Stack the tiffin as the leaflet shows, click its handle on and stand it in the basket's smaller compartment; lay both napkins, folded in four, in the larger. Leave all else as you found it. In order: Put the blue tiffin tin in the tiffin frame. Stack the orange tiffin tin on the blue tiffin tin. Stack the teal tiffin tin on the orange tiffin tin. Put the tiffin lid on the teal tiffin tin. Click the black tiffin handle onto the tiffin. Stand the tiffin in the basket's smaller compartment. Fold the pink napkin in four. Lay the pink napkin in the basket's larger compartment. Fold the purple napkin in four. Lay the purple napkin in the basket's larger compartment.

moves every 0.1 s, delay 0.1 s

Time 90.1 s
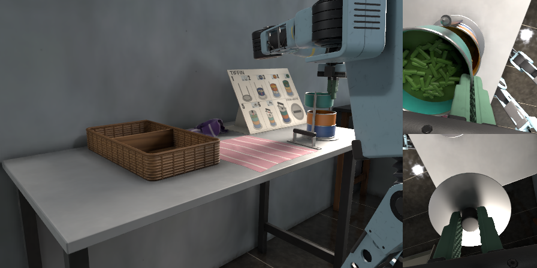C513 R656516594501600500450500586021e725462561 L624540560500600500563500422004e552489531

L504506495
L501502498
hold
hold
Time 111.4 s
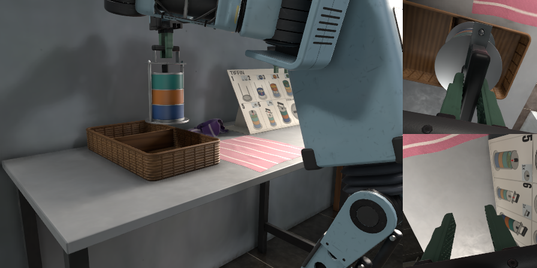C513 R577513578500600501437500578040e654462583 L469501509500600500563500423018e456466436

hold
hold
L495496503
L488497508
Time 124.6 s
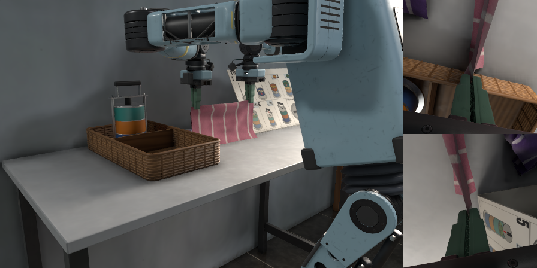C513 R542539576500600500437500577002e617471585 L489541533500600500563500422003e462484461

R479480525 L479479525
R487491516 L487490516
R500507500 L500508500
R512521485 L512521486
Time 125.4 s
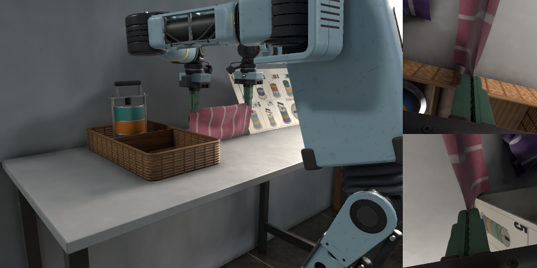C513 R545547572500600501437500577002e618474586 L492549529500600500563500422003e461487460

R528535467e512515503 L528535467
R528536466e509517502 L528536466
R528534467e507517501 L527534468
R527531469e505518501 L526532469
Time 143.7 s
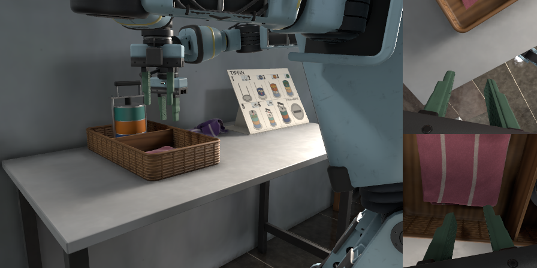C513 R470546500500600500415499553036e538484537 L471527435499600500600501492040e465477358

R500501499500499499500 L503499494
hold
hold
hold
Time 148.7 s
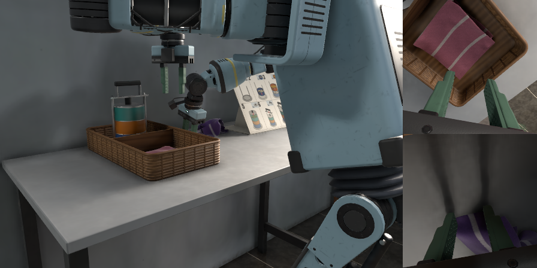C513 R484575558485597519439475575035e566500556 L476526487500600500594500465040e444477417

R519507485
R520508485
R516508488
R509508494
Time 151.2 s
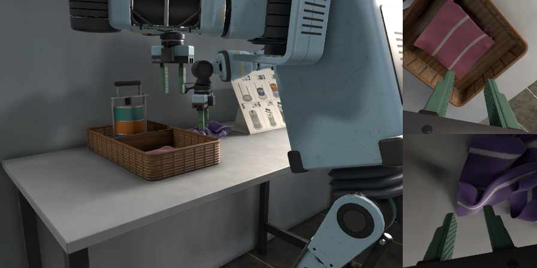C513 R498564555500600500535500594036e574499563 L476526487500600500594500465040e444477417

hold
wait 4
R502505499500500500497
R503510498
R505516498
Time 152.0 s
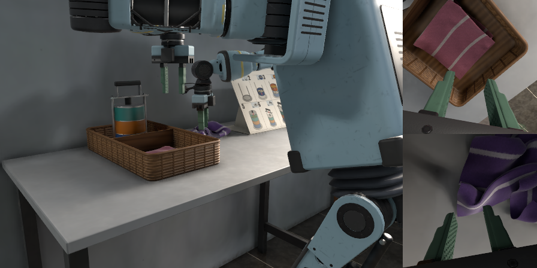C513 R498565555500600500535500594033e574499563 L476526487500600500594500465040e444477417

R505519498
R504521498
R502518499
R502514499
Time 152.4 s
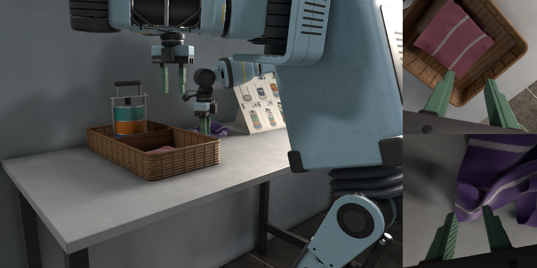C513 R500572554500600500535500594033e575503563 L476526487500600500594500465040e444477417

R501508500
R500504500
hold
R500501500
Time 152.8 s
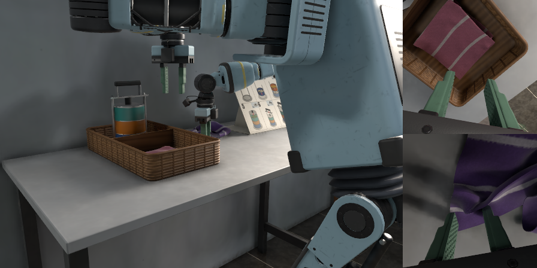C513 R500576554500600500535500594033e575505562 L476526487500600500594500465040e444477417

hold
hold
R500501500
R500502500500501500500
R500503500
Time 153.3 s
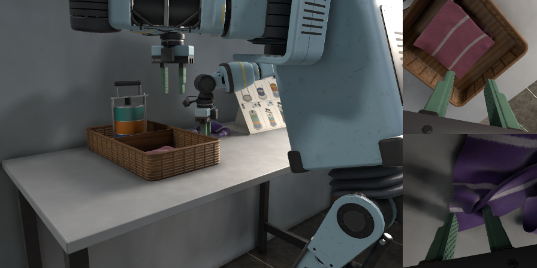C513 R500577554500600500535500594033e575505562 L476526487500600500594500465040e444477417

R500504500500500500500
R500504500500499500500
hold
hold
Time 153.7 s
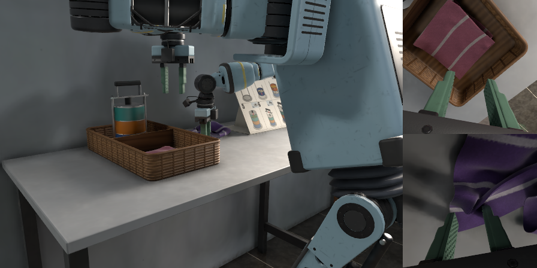C513 R500577554500600500535500594033e575506562 L476526487500600500594500465040e444477417

R501504500500500500490
R501504500500501500490
R501503501500501499490
R501503501501500499490
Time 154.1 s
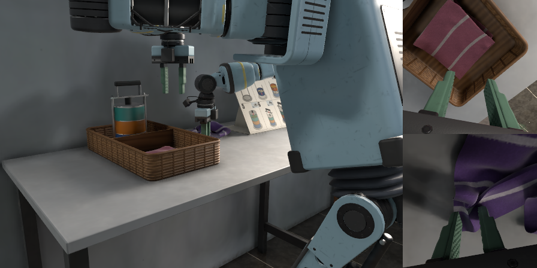C513 R500577553499600499536501593017e575506562 L476526486500600500594500465040e444477417

R501504501501500500492
R501504501500500500493
R501503501500501499500
R500503501500500499495
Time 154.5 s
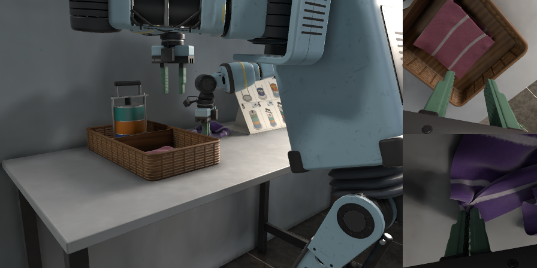C513 R500577553499600499536501593003e575506562 L476526487500600500594500465040e444477417

R500504501
hold
R501504500
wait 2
R501499500
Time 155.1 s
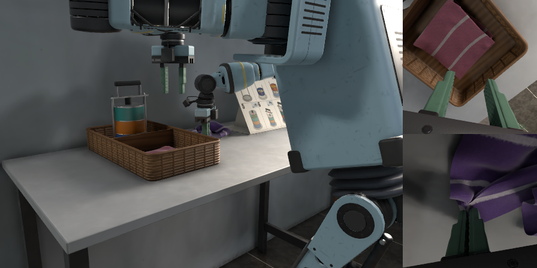C513 R500577554499600499535501593002e575506562 L476526487500600500594500465040e444477417

R501492500
R501478501501503500500
R502464503501507500500
R505451505500513500500
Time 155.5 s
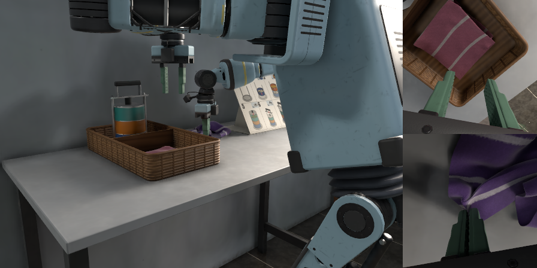C513 R501570554500600500538500592002e576504564 L476526487500600500594500465040e444477417

R508443507500518500500e509471514 L501500501
R509438508500521500500e509467513 L504499505503499500500
R510435508500522499500e508467511 L508497511506498499500
R510434508500522499500e507468508 L515495521512495498500
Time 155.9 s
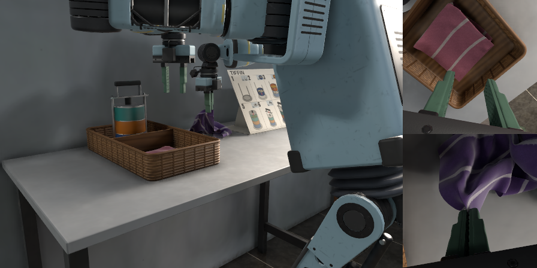C513 R504545557500600500561500579002e580492569 L477525488500600503594501466040e444477417

R509435507500522499500e505468505 L521492531518493497500
R509433508500521500500e505465503 L526489538522492497500
R509435507500520500500e506460501 L529488540523492497500
R508433508501520500500e507450497 L530486542524492497500
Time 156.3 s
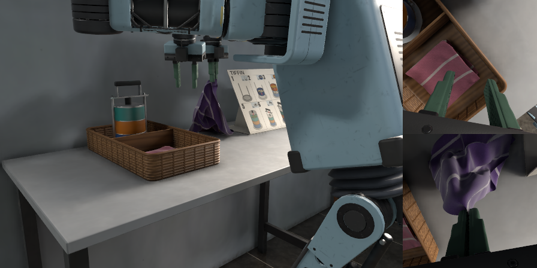C513 R509513560500600500585500553002e584473572 L488521504503594533598505478040e444477422

R508435508500519500500e507449494 L530486542525491496500
R508438507500518500500e507450490 L529486542525491496500
R508443507500517500500e507453487 L528486541524491496500
R506448506501515500500e506458485 L527484540524492497500
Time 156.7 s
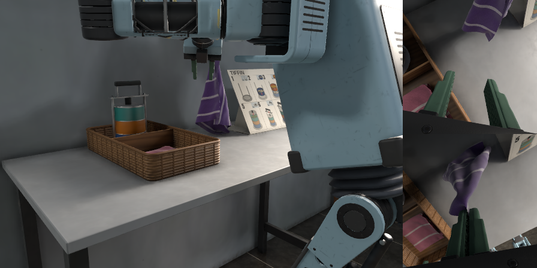C513 R513486563500600500596500528002e587451568 L501514521501577564600504493040e445480433

R505459505500512500500e502472487 L525487536522492497500
R504465504500510500500e502476487 L519489527517494497500
R504470503500509500500e502477487 L512492518511496498500
R503478502501507500500 L506496508506498500500
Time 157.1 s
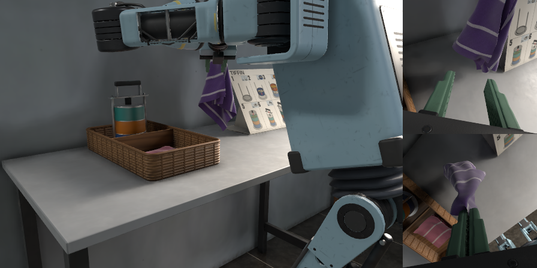C513 R515470565501600500599499512002e588440562 L510510533498559581600500503040e448486445

R502487501501504500500 L502500502
R500494501500502500500 L500501500
hold
R500500500
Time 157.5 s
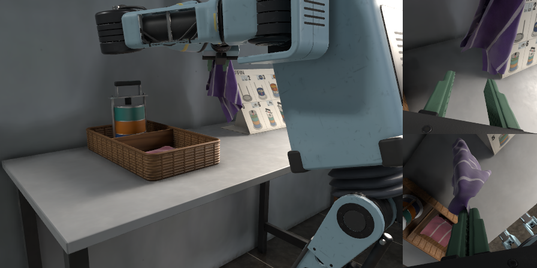C513 R515467565500600500600500508002e587438561 L510510533497557582600500503040e448486446

hold
hold
hold
hold
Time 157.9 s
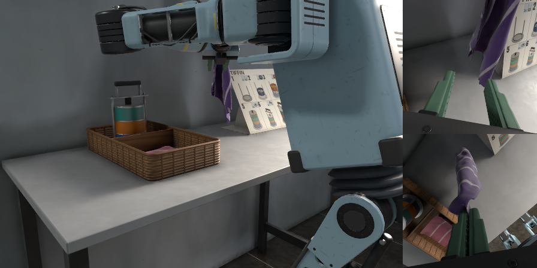C513 R516467565500600500600500508002e587438561 L510510533497557582600500503040e448486446

hold
hold
hold
hold
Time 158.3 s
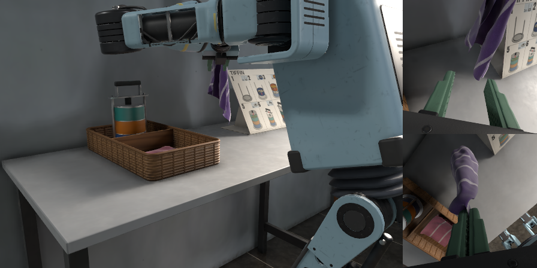C513 R516467565500600500600500508002e587438561 L510510533497557582600500503040e448486446

hold
hold
hold
hold
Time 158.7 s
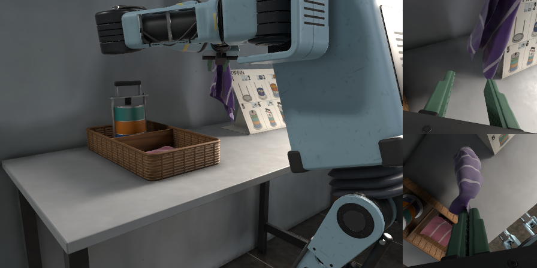C513 R516467565500600500600500508002e587438561 L510510533497557582600500503040e448486446

hold
hold
hold
hold
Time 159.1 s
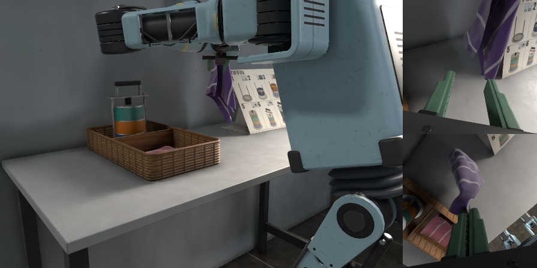C513 R516467565500600500600500508002e587438561 L510510533497557582600500503040e448486446

hold
hold
hold
hold
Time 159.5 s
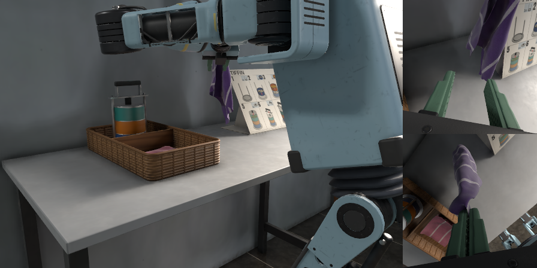C513 R516467565500600500600500508002e587438561 L510510533497557582600500503040e448486446

hold
hold
hold
hold
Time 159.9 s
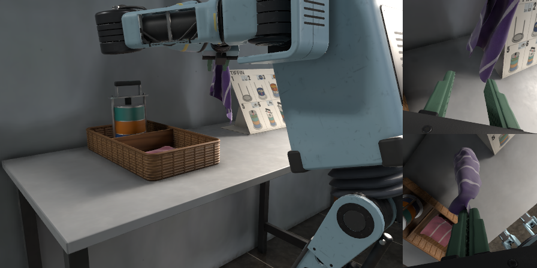C513 R516467565500600500600500508002e587438561 L510510533497557582600500503040e448486446

hold
hold
hold
hold
